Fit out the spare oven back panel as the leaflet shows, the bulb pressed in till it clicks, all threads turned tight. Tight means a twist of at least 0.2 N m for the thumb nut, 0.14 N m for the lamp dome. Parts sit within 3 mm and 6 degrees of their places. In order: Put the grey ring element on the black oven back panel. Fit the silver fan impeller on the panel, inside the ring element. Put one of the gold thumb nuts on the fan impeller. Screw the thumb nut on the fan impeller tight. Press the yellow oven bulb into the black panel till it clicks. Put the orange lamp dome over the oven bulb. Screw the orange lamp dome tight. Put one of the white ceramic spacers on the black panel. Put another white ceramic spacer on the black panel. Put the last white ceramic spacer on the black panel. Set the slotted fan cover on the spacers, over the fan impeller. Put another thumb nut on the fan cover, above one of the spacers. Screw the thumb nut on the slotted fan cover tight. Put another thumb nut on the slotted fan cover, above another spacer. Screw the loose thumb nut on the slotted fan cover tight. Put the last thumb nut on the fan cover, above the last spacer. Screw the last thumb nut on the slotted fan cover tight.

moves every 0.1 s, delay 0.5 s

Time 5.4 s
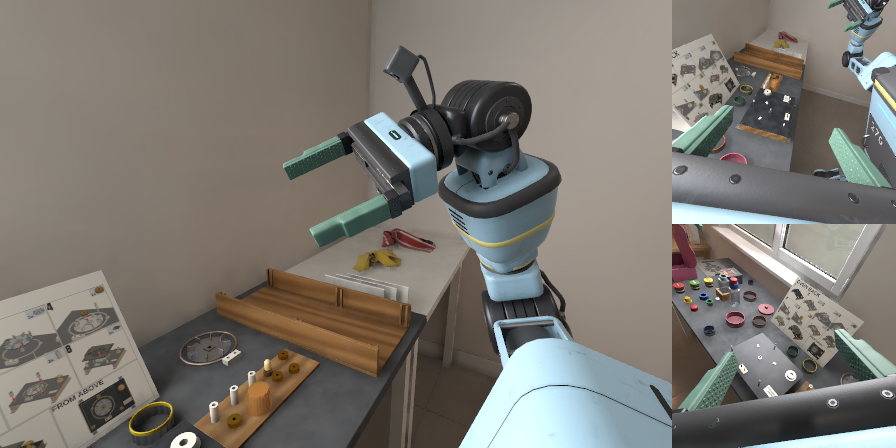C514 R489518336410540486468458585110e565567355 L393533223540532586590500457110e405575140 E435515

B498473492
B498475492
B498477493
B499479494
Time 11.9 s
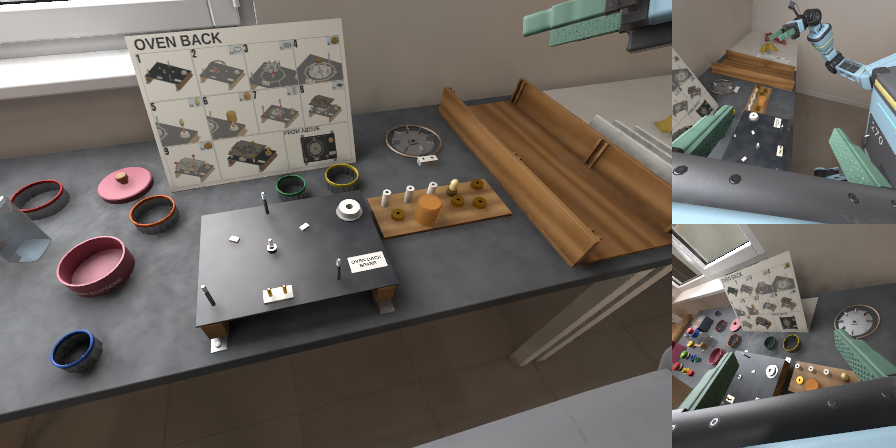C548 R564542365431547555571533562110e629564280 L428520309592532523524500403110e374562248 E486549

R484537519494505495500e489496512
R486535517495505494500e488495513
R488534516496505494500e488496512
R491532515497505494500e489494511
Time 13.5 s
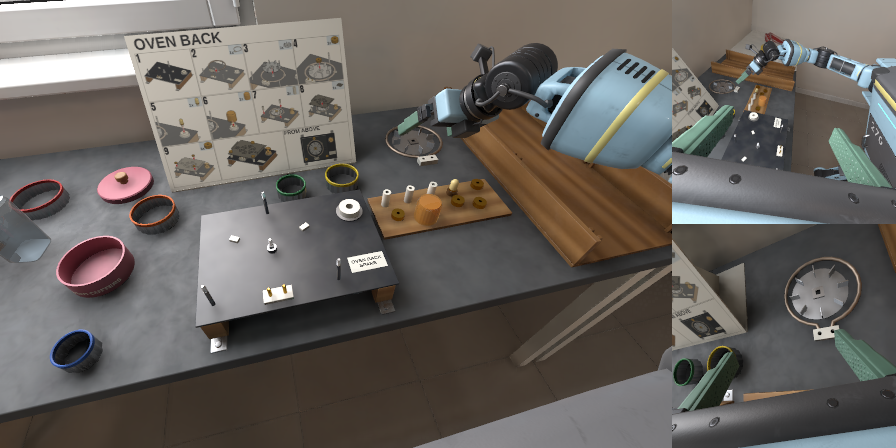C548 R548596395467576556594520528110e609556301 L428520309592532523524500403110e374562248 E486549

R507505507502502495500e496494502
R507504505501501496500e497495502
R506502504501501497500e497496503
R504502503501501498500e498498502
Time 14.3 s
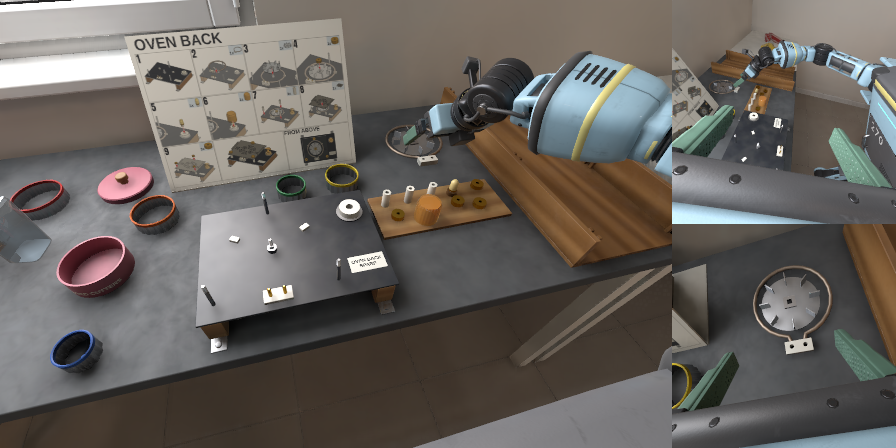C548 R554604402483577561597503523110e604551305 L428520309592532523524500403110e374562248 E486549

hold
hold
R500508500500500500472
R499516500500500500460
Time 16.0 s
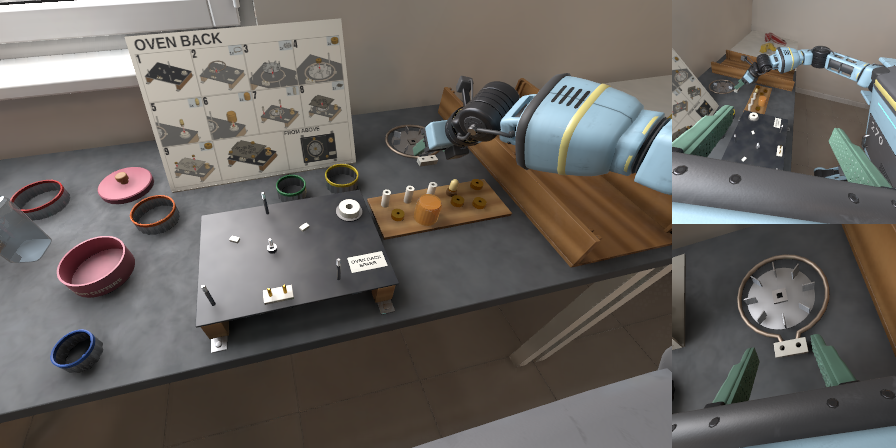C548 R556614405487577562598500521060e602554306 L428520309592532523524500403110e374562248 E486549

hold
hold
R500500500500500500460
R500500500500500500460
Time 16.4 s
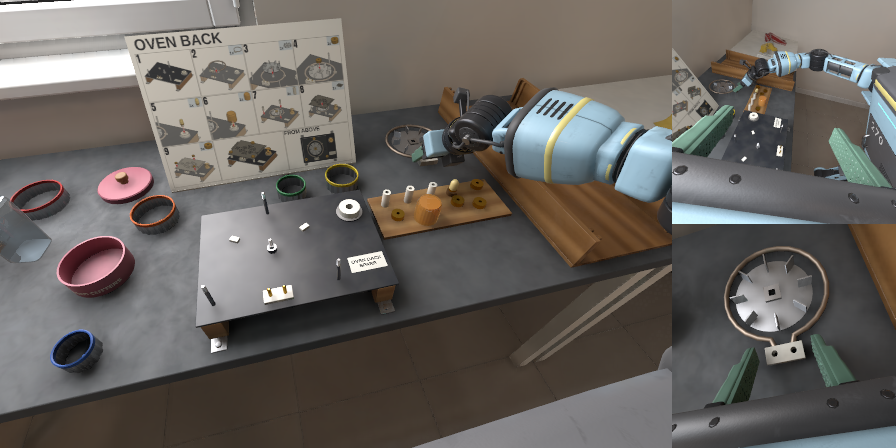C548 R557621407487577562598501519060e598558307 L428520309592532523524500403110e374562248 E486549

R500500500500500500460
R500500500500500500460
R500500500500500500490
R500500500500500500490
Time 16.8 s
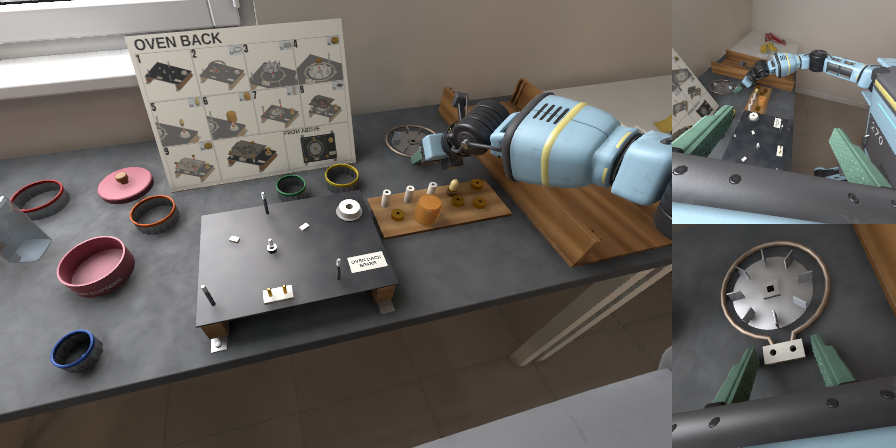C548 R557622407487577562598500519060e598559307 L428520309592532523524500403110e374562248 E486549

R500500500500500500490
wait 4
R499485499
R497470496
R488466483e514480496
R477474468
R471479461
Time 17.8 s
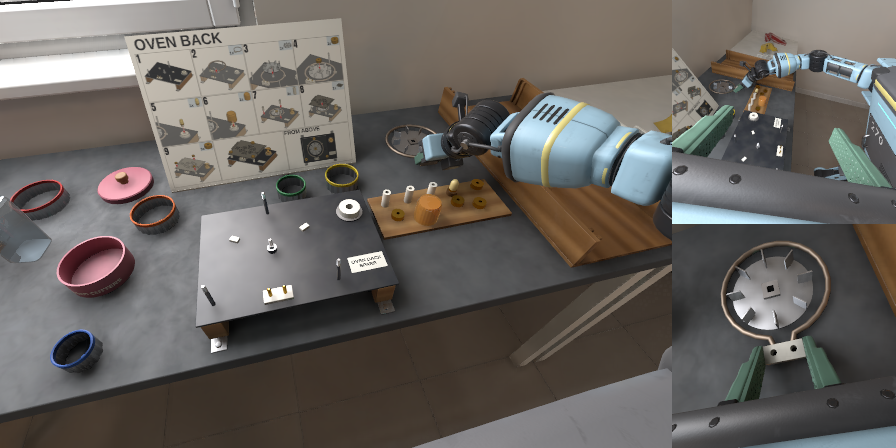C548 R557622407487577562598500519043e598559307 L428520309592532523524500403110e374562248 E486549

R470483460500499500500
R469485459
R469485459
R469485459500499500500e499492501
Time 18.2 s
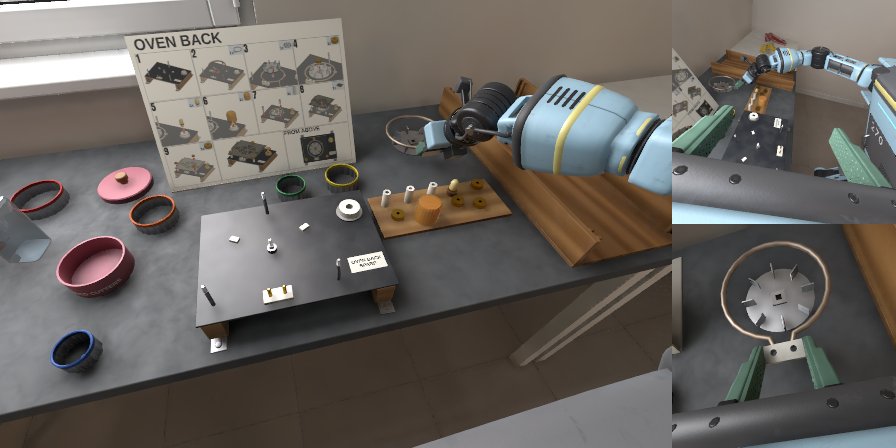C548 R554612403487577562598501519043e602553306 L428520309592532523524500403110e374562248 E486549

R469486459e496492503
R468486458e492494505
R468488458e490496506
R469488459e485495508
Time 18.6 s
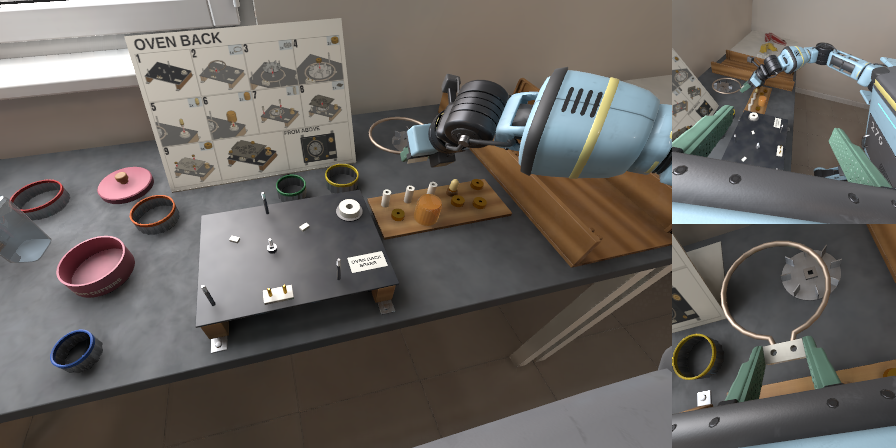C548 R541604386487577562598500520043e606550303 L428520309592532523524500403110e374562248 E486549

R468490458500499500500e480496510
R469492458e479497510
R469493458500499500500e474497511
R468494458e469498512
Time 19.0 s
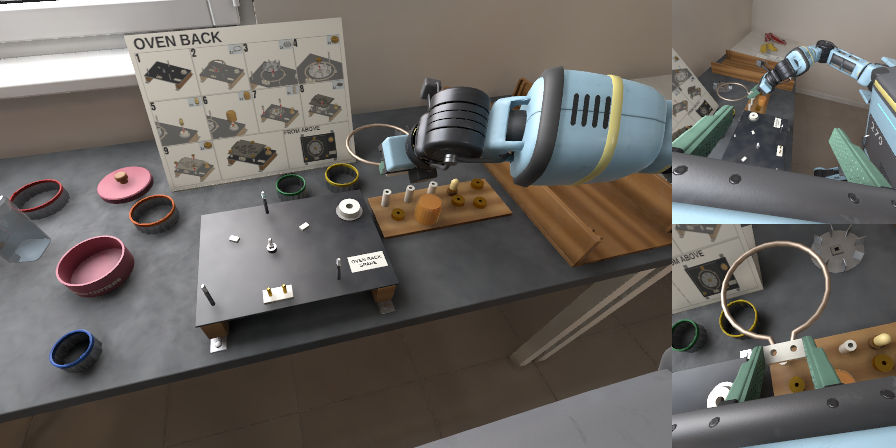C548 R527598368487577562598500521043e605547305 L428520309592532523524500403110e374562248 E486549

R469497458500499500500e464500511
R468497458e460499510
R468499458e456500509
R469500458e453502507
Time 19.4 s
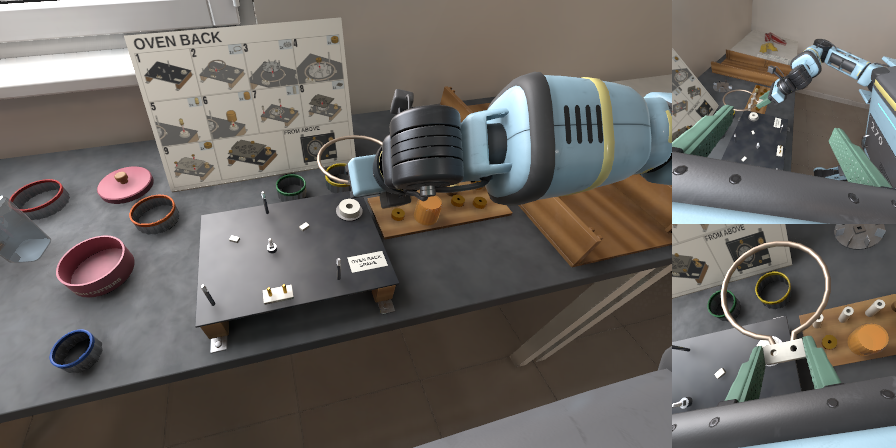C548 R513594350486577562598500521043e597545309 L428520309592532523524500403110e374562248 E486549

R469501458500499500500e451503504
R469506459e450503501
R472513462500499500500e452497498
R482519475e465499496
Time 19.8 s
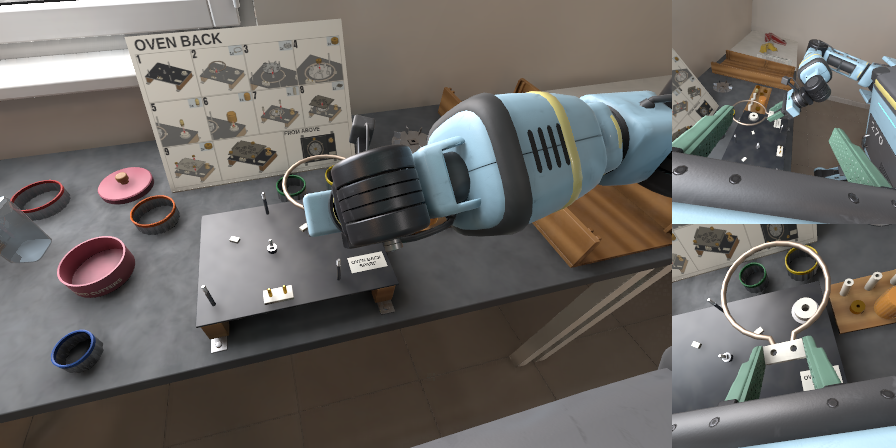C548 R499592331486577562598500522043e581545314 L428520309592532523524500403110e374563248 E486549

R491520488e483506498
R497514496
hold
hold
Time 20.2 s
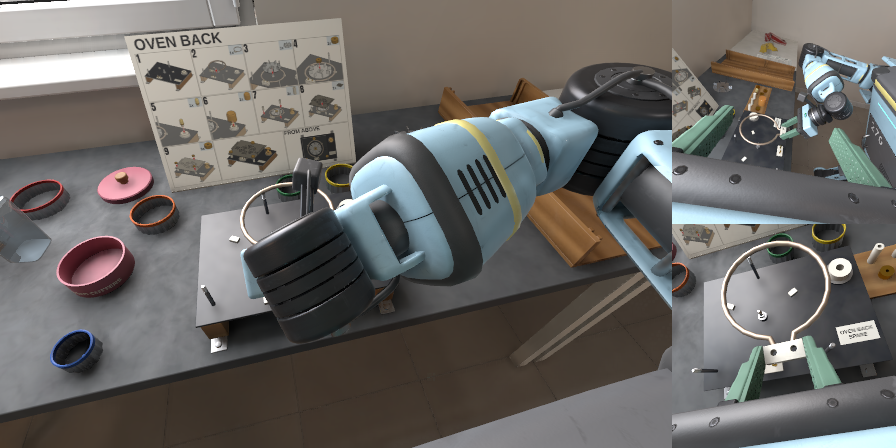C548 R485593313485577562597500523043e560546316 L428520309592532523524500403110e374562248 E486549

hold
R498501510501501500500
R496503518501502500500
R496506515
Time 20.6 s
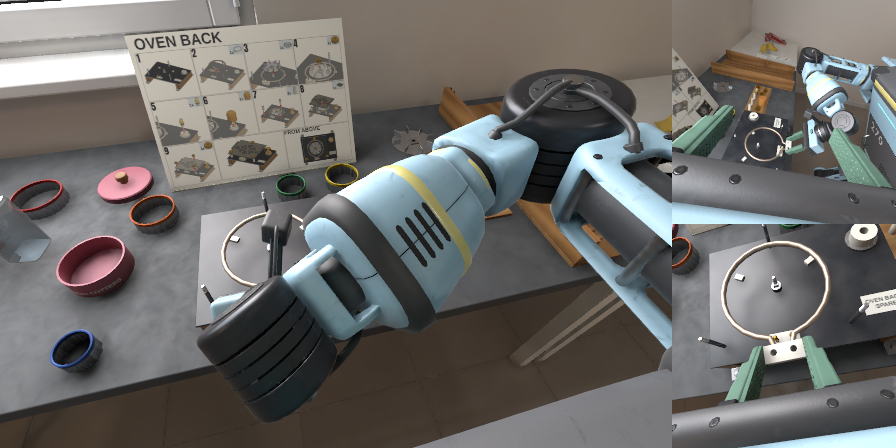C548 R479601305485577562597500523043e550547315 L428520309592532523524500403110e374562248 E486549

R498508507501501500500
R499506501
hold
hold
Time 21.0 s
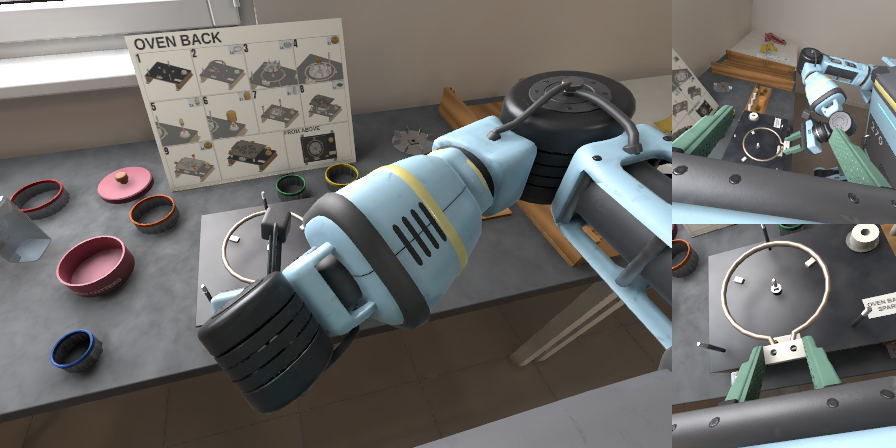C548 R479601308486577562598500522043e550547315 L428520309592532523524500403110e374562248 E486549

hold
R500503500
R500507500
R500508500
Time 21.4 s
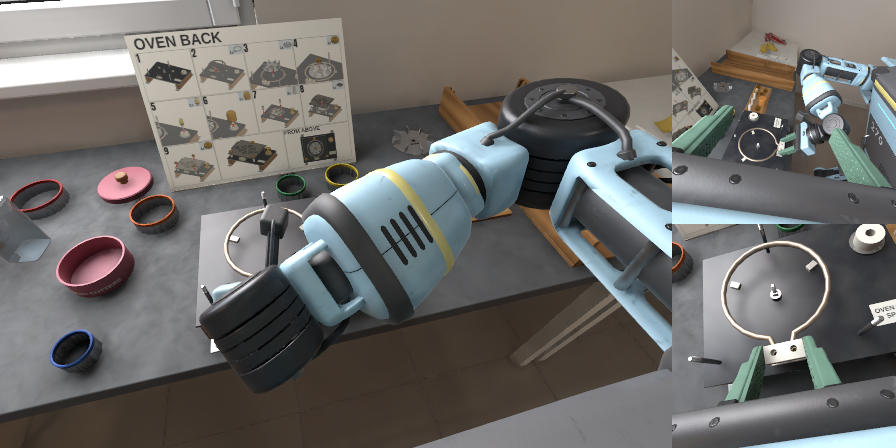C548 R478604311487577563598500521043e550549315 L428520309592532523524500403110e374562248 E486549

R500507501
hold
R501501500
hold
hold
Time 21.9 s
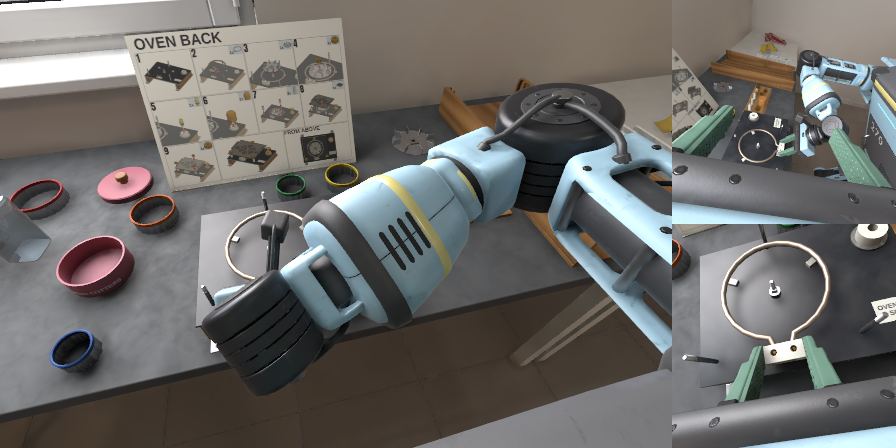C548 R478606311487577563598500521043e550550315 L428520309592532523524500403110e374562248 E486549

R500500500500500500513
hold
hold
hold
hold
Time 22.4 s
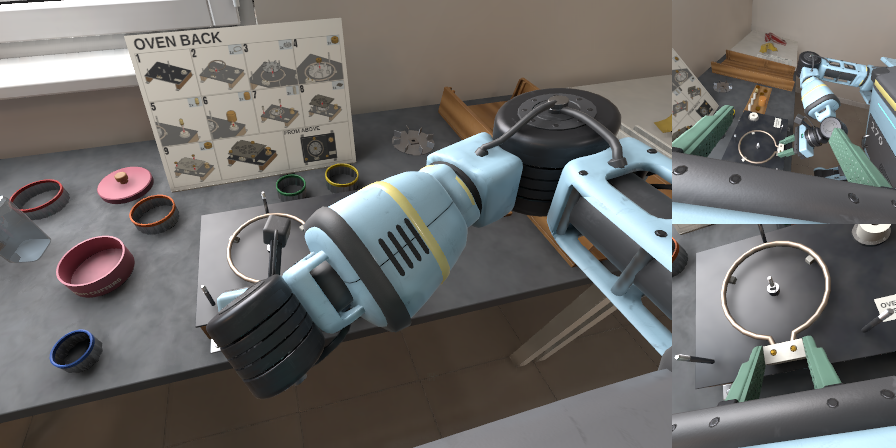C548 R478608311487577563598500521043e550551314 L428520309592532523524500403110e374562248 E486549

hold
R501485502
R505472507500500500496e509480502
R515476522501500500500
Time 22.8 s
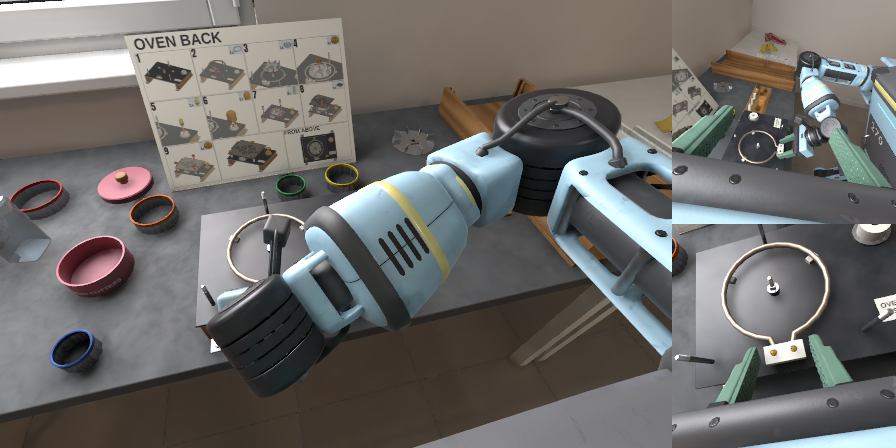C548 R478608311487577563598500521056e550551315 L428520309592532523524500403110e374562248 E486549

R526487536
R531495543502500500500
R532499545502500501492e549495498
R532501544502500501500e546496495
R532501544502500500500e542498493
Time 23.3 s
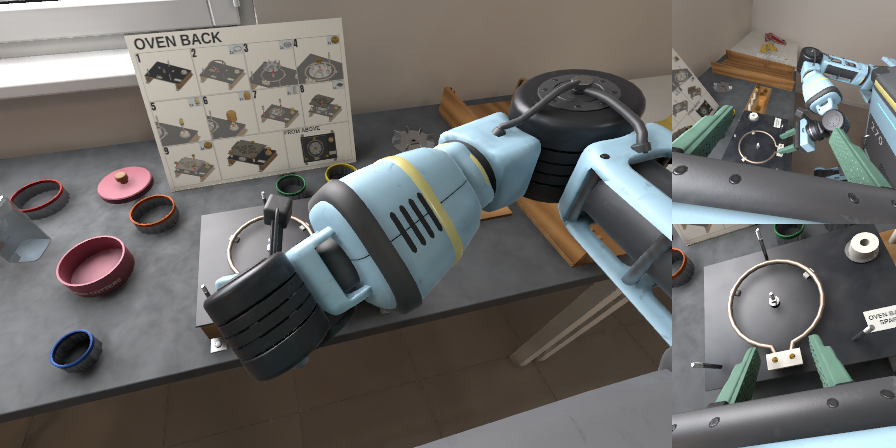C548 R479601313487577563598500521056e552547315 L428520309592532523524500403110e374562248 E486549

R532503544502500500500e538500492
R531504544503500501493e534501491
R531504544e531501490
R532504544502500501500
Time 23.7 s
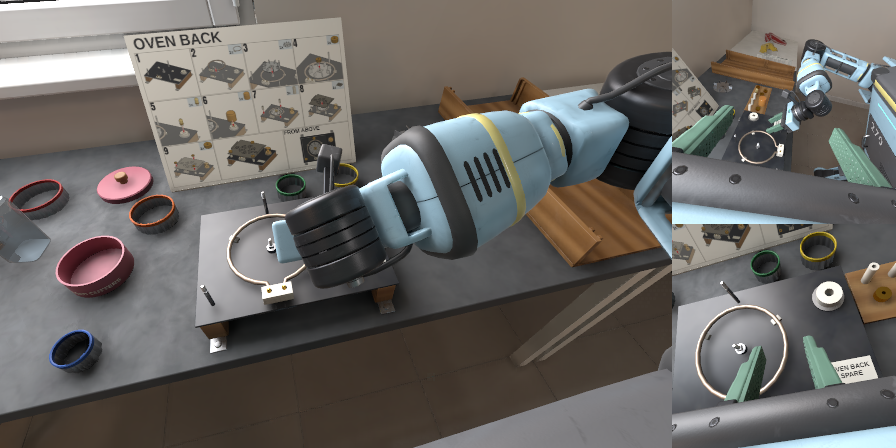C548 R494598333486575565598500521044e572543315 L428520309592532523524500403110e374562248 E486549

R532507543502500501500
R531508543502500500492
R531507544503500500500e515502493
R532508544503500501500e512502494
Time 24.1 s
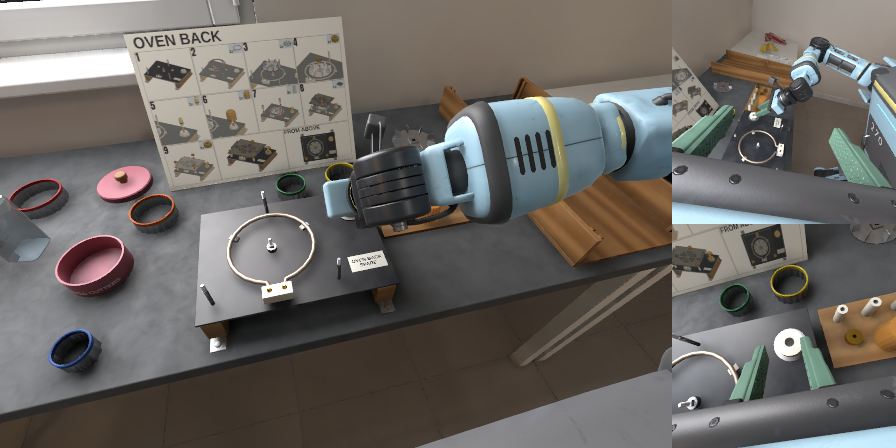C548 R508599352486572568598500521037e589543312 L428519309592532523524500403110e374562248 E486549

R531508543502500501500e508504496
R531509543502500501492e504505498
R531508544e501505499
R531507544502500501500e497505501
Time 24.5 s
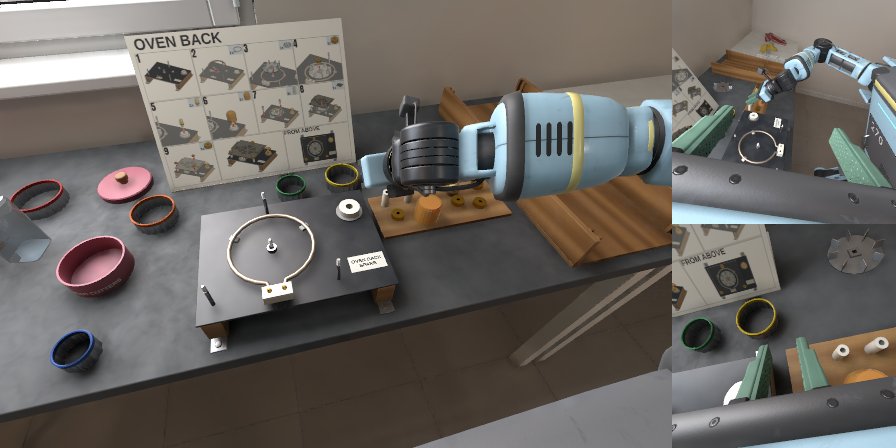C548 R520602369485571569598500521029e599545308 L428520309592532523524500403110e374562248 E486549

R531508543503500501500e494506503
R530509541503500500495e489506506
R524507534
R517504525501500500500
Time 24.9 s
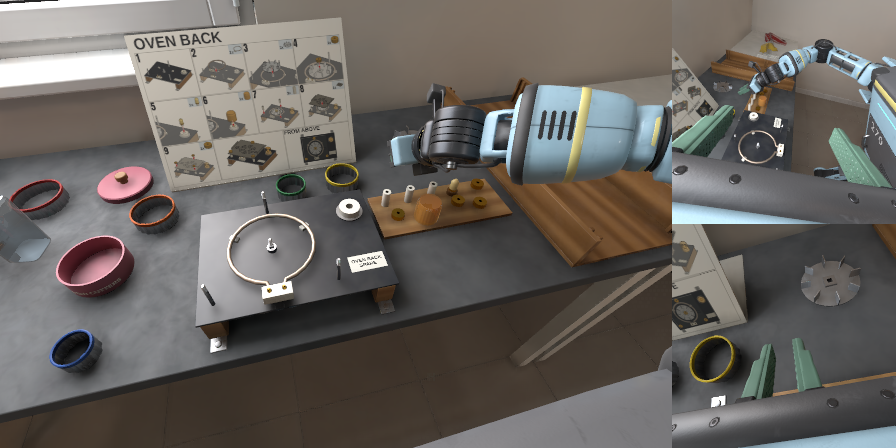C548 R537606390485568572598500521021e603546306 L428520309592532523524500403110e374562248 E486549

R509502513
hold
R499500500
hold
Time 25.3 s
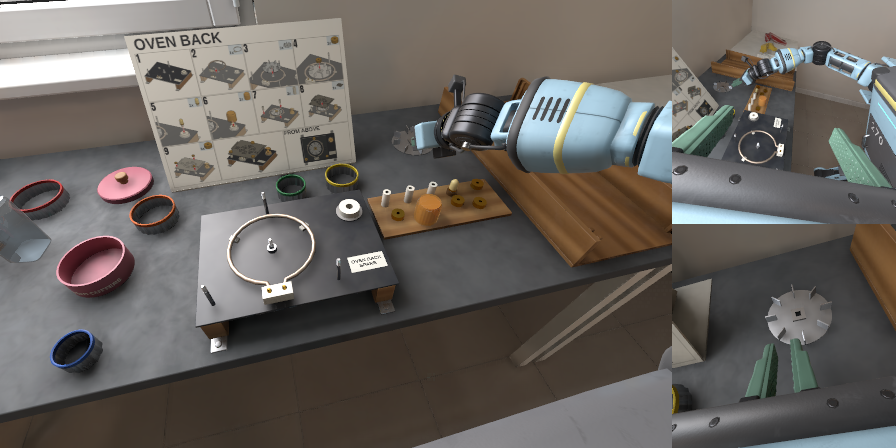C548 R551610409484565574598499521016e600549307 L428520309592532523524500403110e374562248 E486549

R499502501
R499508504
R499515507501500501500
R500517506
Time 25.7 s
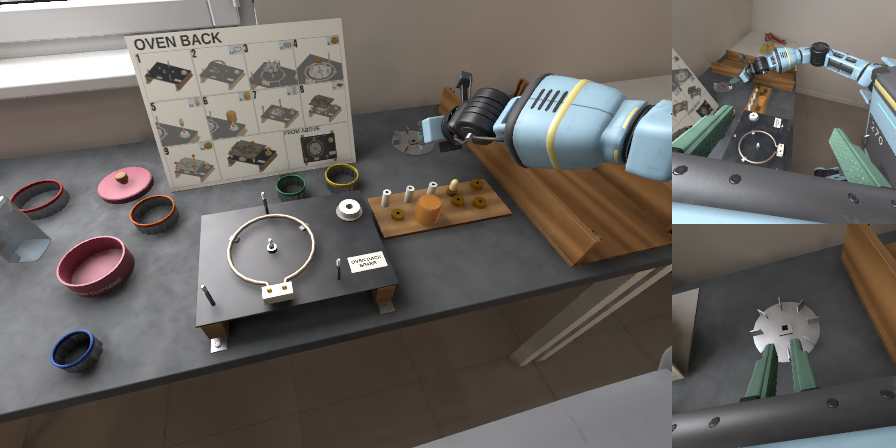C548 R554610413484565574598499521016e597550308 L428520309592532523524500403110e374562248 E486549

R500517504
R500514502
R499513500
hold
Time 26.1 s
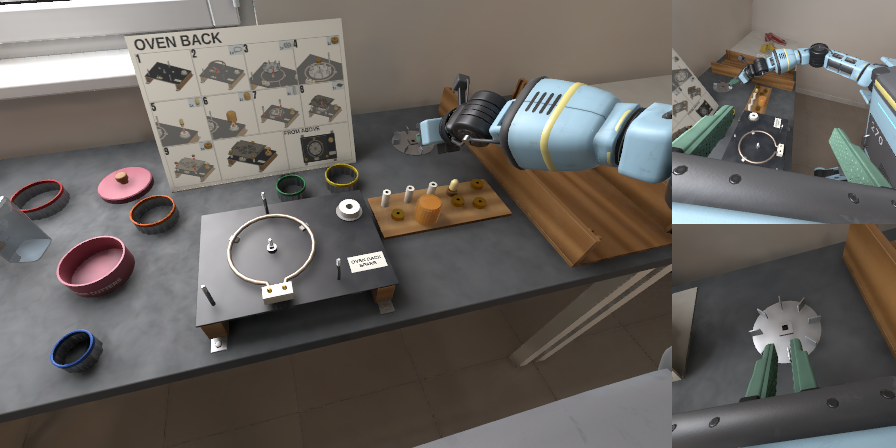C548 R554612414484565574598499521016e596551309 L428520309592532523524500403110e374562248 E486549

R501503500
hold
hold
R500499500500500500484
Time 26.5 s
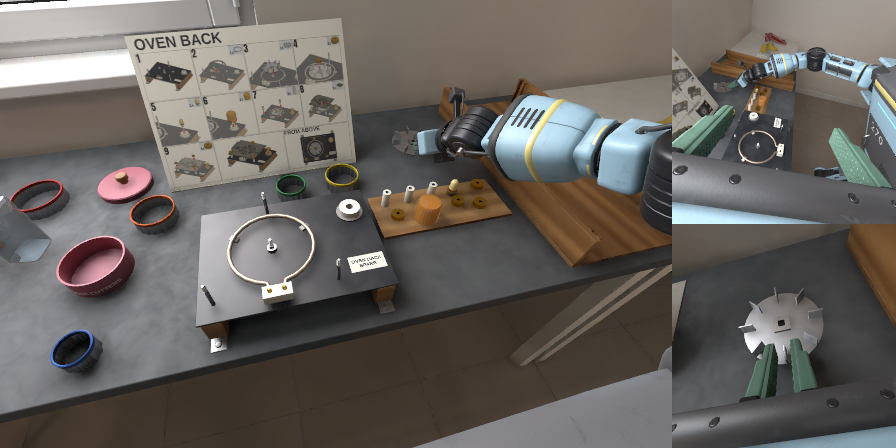C548 R554620416484564575598500522016e592556310 L428520309592532523524500403110e374562248 E486549

hold
hold
hold
hold
hold
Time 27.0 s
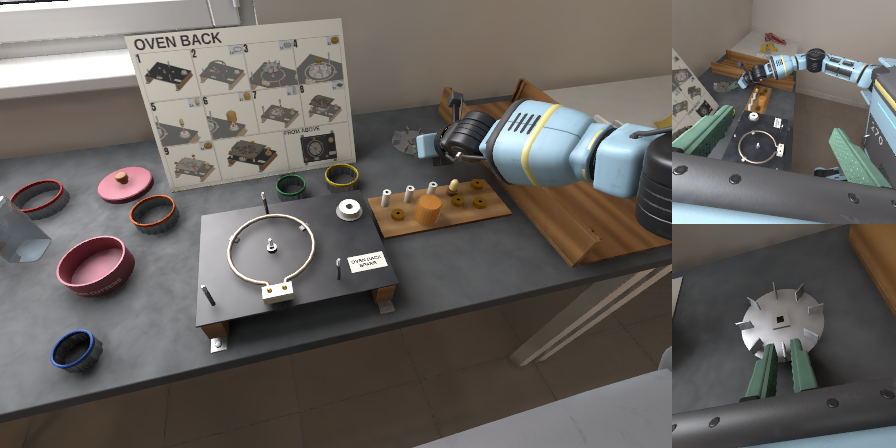C548 R554621416484564575598500521016e592557310 L428520309592532523524500403110e374562248 E486549

R497487495
R494475487
R489471474500500500500e524479492
R484474461
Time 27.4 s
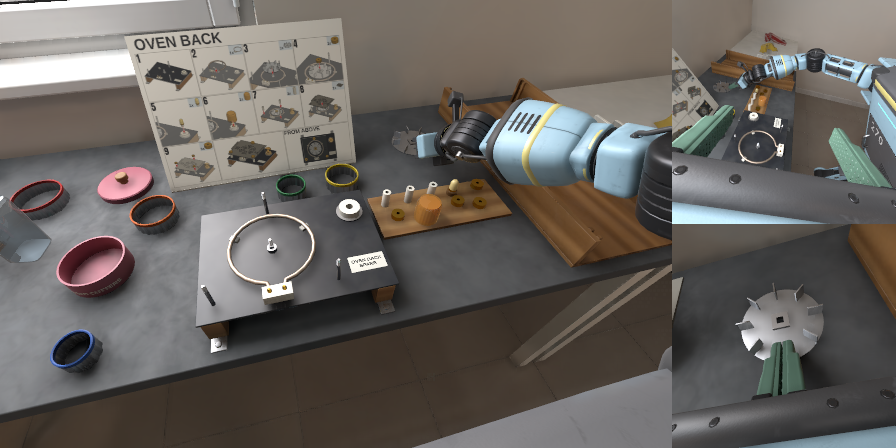C548 R554621416484564575598500521001e592557310 L428520309592532523524500403110e374562248 E486549

R480476455
R479478455
R477482455
R475485455e508493495
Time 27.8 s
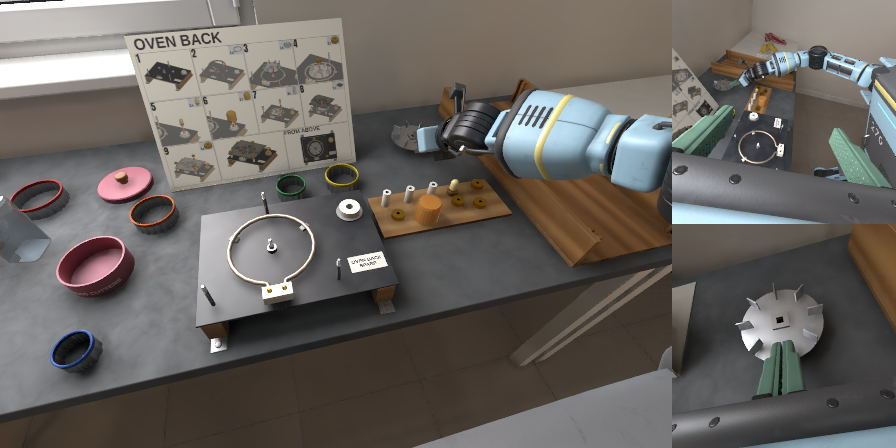C548 R552614412484564575598500521001e595554309 L428520309592532523524500403110e374562248 E486549

R473488455e503495498
R471491455e497496502
R469495455
R467496456
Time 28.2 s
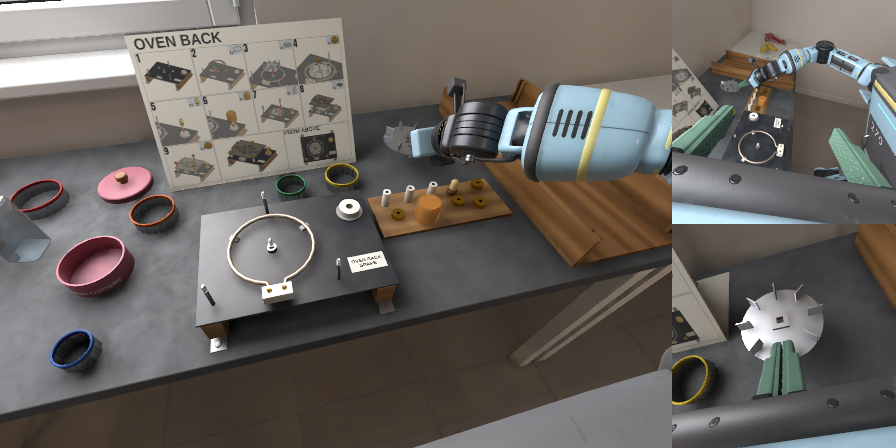C548 R543604393484564575598500521001e606548304 L428520309592532523524500403110e374562248 E486549

R466498458
R465500459500500499500e473501514
R465500460e468499515
R464500461500500500500e465501515
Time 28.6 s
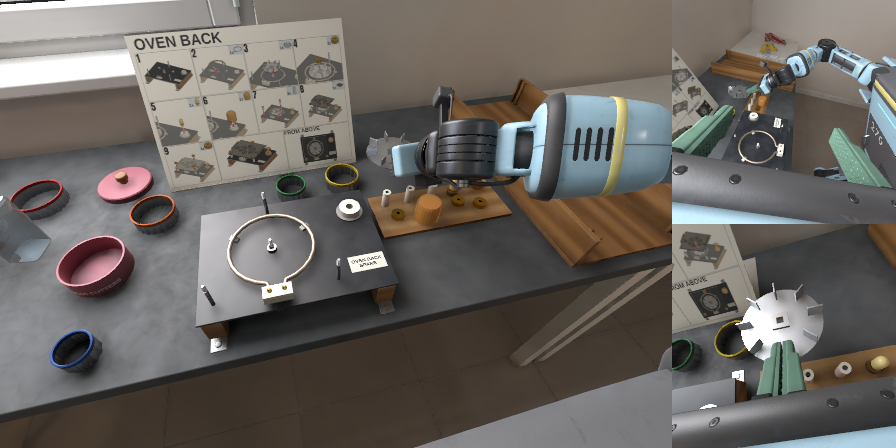C548 R532599376484564575598500521001e608545302 L428520309592532523524500403110e374562248 E486549

R462500462
R461499463
R459498465
R458499467e448503508
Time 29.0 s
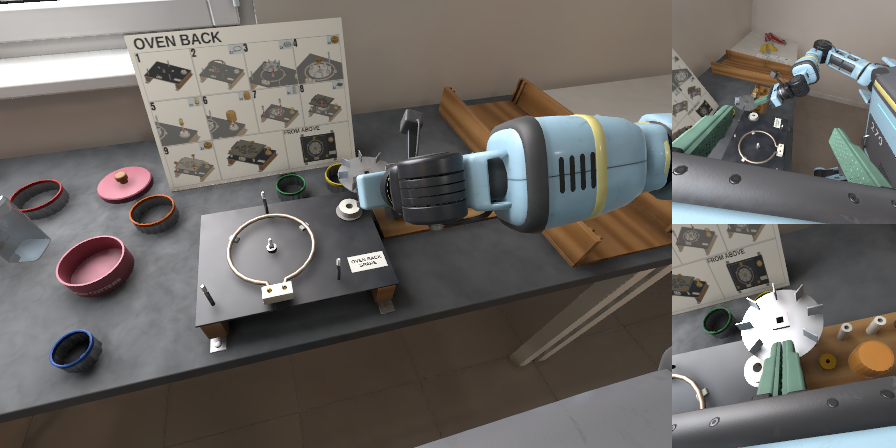C548 R515598355484564575598499521001e600546307 L428519309592532523524500403110e374562248 E486549

R458499469e445502504
R459499470e444497500
R466501475e453490498
R476501483501500500500e466487497
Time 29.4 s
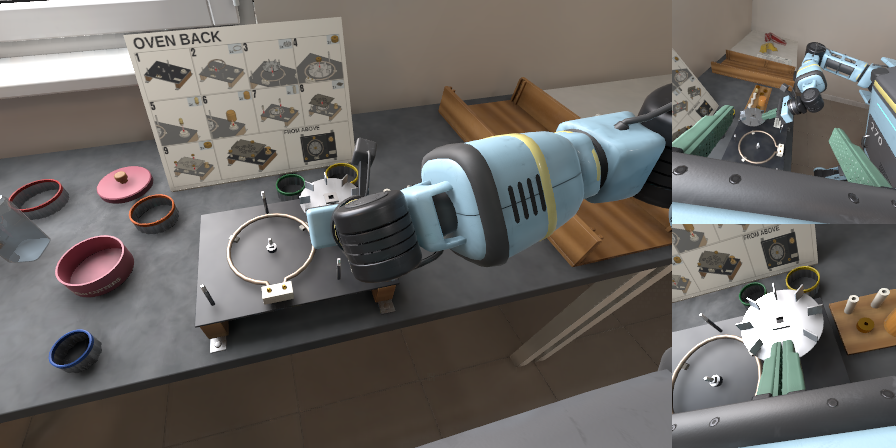C548 R498597338484564575598500521001e583548313 L428519309592532523524500403110e374562248 E486549

R488502491e482492498
hold
hold
hold
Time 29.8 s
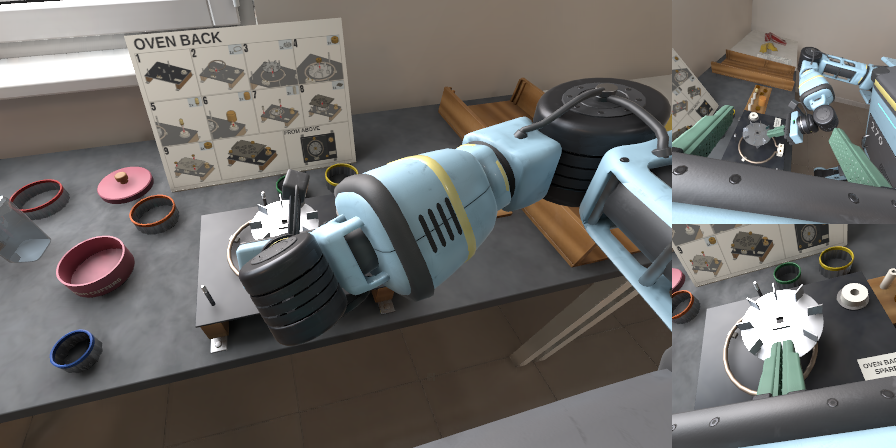C548 R480597325484564575598500521001e559549316 L428520309592532523524500403110e374562248 E486549

R500506500
R501513501
R501515501
R500512500
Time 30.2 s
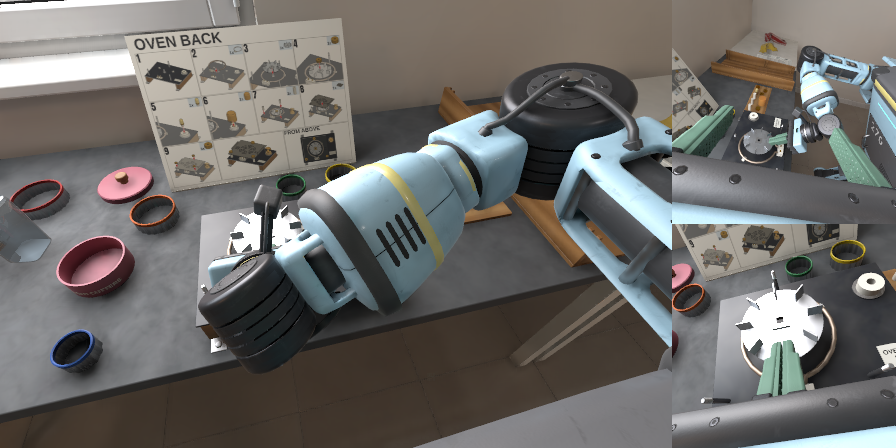C548 R475598322484564575598499521001e550545315 L428520309592532523524500403110e374562248 E486549

R500507500
hold
R500500500
hold
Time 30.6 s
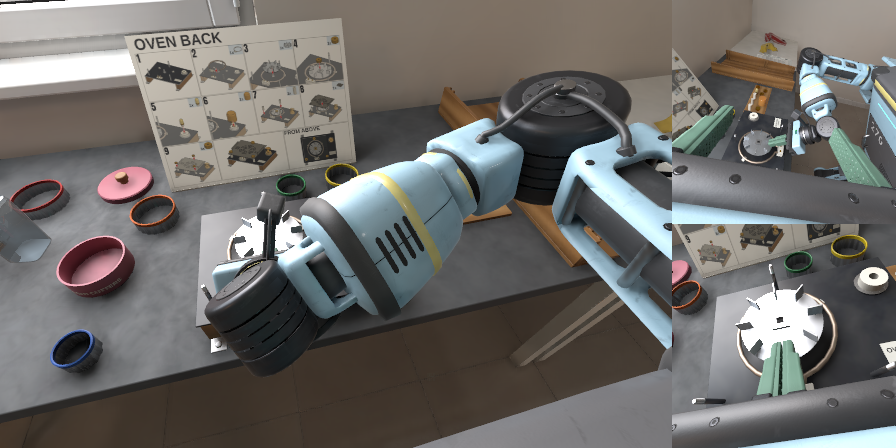C548 R475602322484564575598499521001e550547315 L428520309592532523524500403110e374562248 E486549

hold
R500502500
R500505500
R500506500
R500506500499500501500
R500500500499500500500
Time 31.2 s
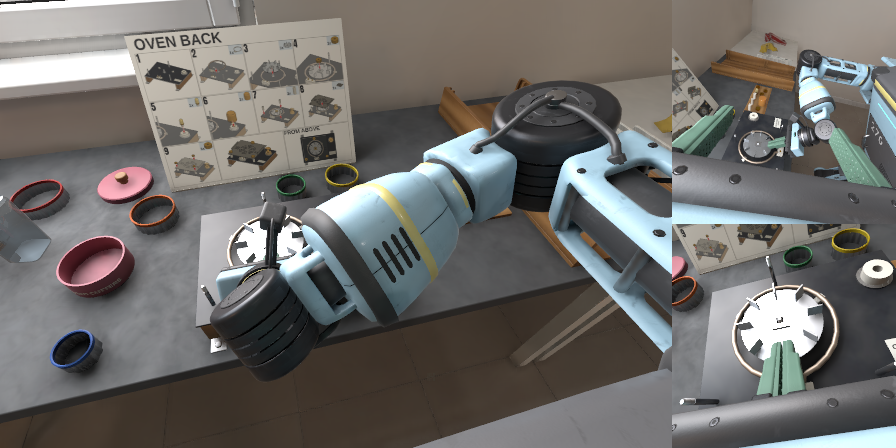C548 R475604322484564575598499521001e550549314 L428520309592532523524500403110e374562248 E486549

hold
hold
hold
hold
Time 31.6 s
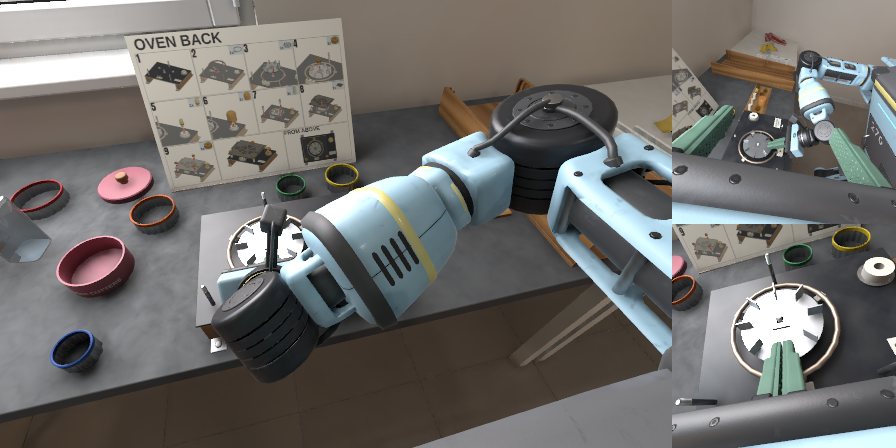C548 R475605322484563576598499521001e549550315 L428520309592532523524500403110e374562248 E486549

hold
hold
R501500499
hold
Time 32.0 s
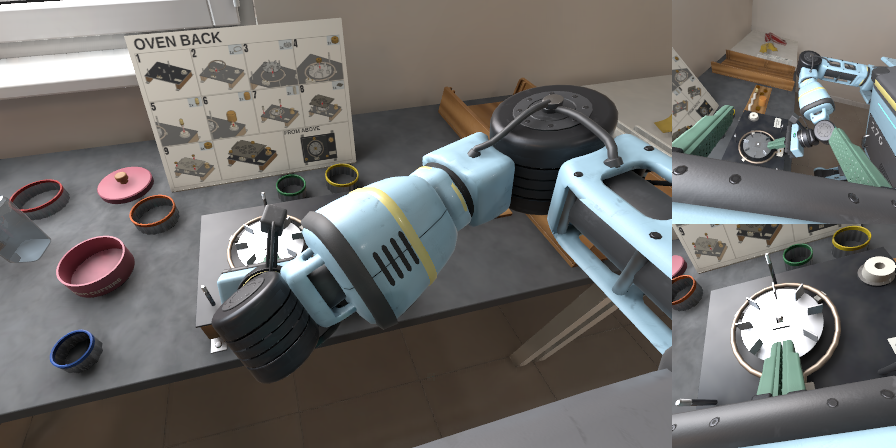C548 R475605322484564575598500521001e550550314 L428520309592532523524500403110e374562248 E486549

R500501500
R499501500
hold
R500500499
R501500500
hold
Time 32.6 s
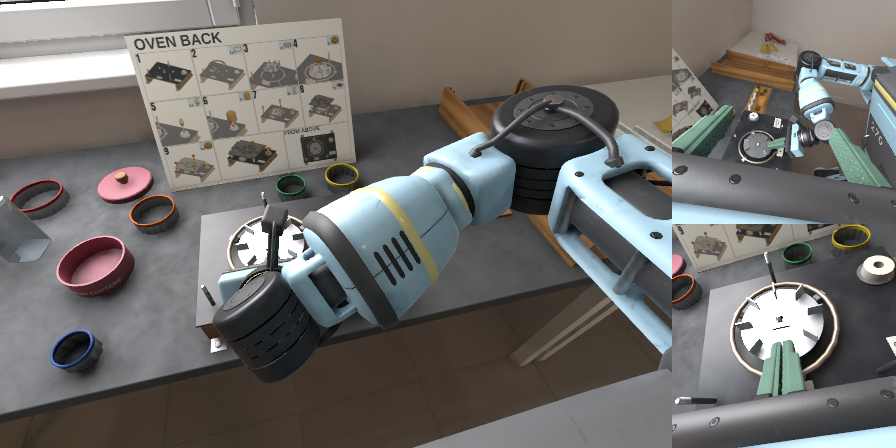C548 R475606322484564575598500521001e550550314 L428520309592532523524500403110e374562248 E486549

R500501501
hold
R499500499
R499500499
R500500500
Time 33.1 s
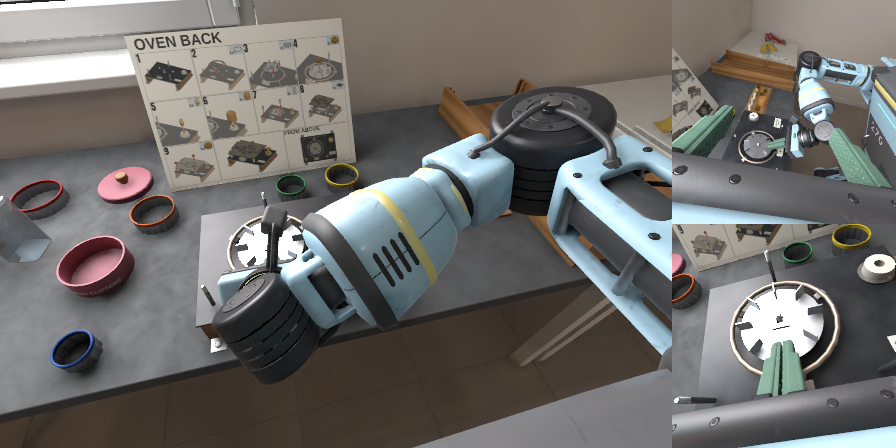C548 R475606322484564575598500521001e550551314 L428520309592532523524500403110e374562248 E486549

hold
hold
R500501500
R500503500
